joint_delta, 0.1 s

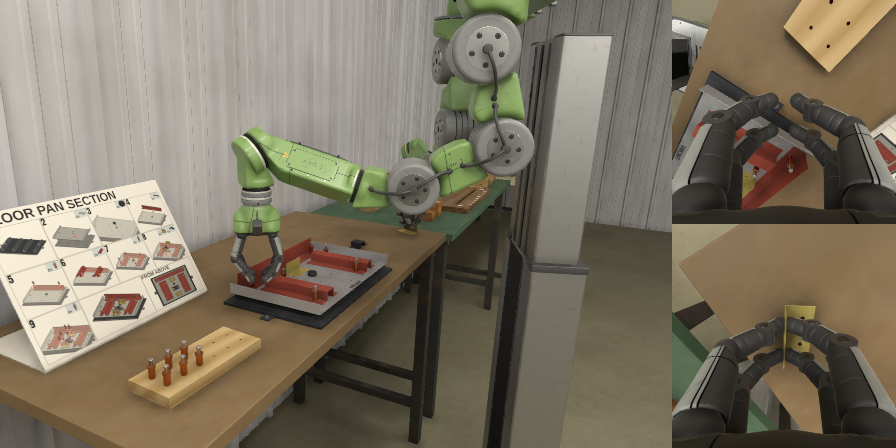R joints 77 -14 45 67 138 123 13, 165 -576 883, 0 0 -100, 68 73 0, 0, tips 19 -4 146, 18 7 146, -18 5 146, -18 -6 145. L joints 1 -16 66 57 51 -136 -114, 489 201 971, 0 0 -100, 97 26 0, 11, tips 19 13 146, 18 -14 146, -18 -14 146, -18 14 146. Torso joints 825. Base. Camera 212 1151 1352, 12 -96 -27, -99 -13 2

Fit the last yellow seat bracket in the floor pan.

R499487538507469551469500t500518490i500473484m500473484r500526485 L500500500500500500500501t500500500i500500500m500500500r500500500 B500500500
